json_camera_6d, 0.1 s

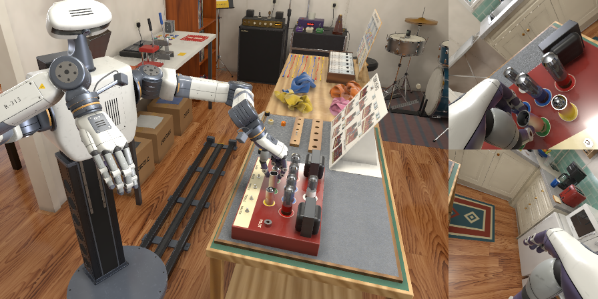R -233 51 788, -2 86 51, 70 38 -61, 96, tips 15 -12 123, 21 106 124, 4 106 125, -13 107 122, -28 104 102. L 157 80 1159, 2 86 51, -96 -12 23, 11, tips 15 -29 124, 15 -66 125, 7 -45 62, -10 -42 56, -22 -42 51. Base. Camera 788, 2 -86 -51
{"right": {"position": [-0.233, 0.051, 0.788], "rotation": [0.714, -0.349, 0.607, 0.700, 0.377, -0.606], "gripper": 0.096, "thumb": [0.015, -0.012, 0.123], "index": [0.021, 0.106, 0.124], "middle": [0.004, 0.106, 0.125], "ring": [-0.013, 0.107, 0.122], "little": [-0.028, 0.104, 0.102]}, "left": {"position": [0.157, 0.080, 1.159], "rotation": [-0.263, 0.491, -0.830, -0.965, -0.119, 0.235], "gripper": 0.011, "thumb": [0.015, -0.029, 0.124], "index": [0.015, -0.066, 0.125], "middle": [0.007, -0.045, 0.062], "ring": [-0.010, -0.042, 0.056], "little": [-0.022, -0.042, 0.051]}, "base": [0.000, 0.000, 0.000]}

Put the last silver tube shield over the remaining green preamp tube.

{"right": {"position": [-0.233, 0.051, 0.788], "rotation": [0.714, -0.349, 0.607, 0.700, 0.377, -0.606], "gripper": 0.096, "thumb": [0.015, -0.012, 0.123], "index": [0.021, 0.106, 0.124], "middle": [0.004, 0.106, 0.125], "ring": [-0.013, 0.107, 0.122], "little": [-0.028, 0.104, 0.102]}, "left": {"position": [0.157, 0.085, 1.163], "rotation": [-0.263, 0.491, -0.831, -0.965, -0.119, 0.234], "gripper": 0.000, "thumb": [0.016, -0.041, 0.121], "index": [0.017, -0.055, 0.122], "middle": [0.007, -0.044, 0.063], "ring": [-0.011, -0.042, 0.057], "little": [-0.021, -0.041, 0.052]}, "base": [0.000, 0.000, 0.000]}
